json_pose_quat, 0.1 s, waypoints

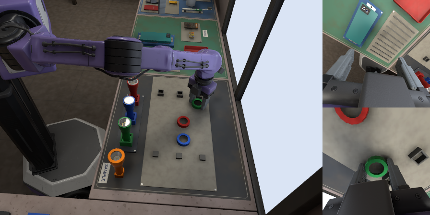R 615 -328 16, 0 0 -100, -46 89 0, 48. L 581 82 230, 0 0 -100, 0 -100 0, 94. Base. Camera 224 -873 722, 26 60 -75, 94 -35 4
{"right": {"position": [0.615, -0.328, 0.016], "rotation": [0.002, -0.237, 0.971, 0.001], "gripper": 0.048}, "left": {"position": [0.581, 0.082, 0.230], "rotation": [0.000, -1.000, 0.000, 0.000], "gripper": 0.094}, "base": [0.000, 0.000, 0.000]}

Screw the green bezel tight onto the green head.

{"right": {"position": [0.611, -0.329, 0.055], "rotation": [0.002, -0.300, 0.954, 0.001], "gripper": 0.042}}
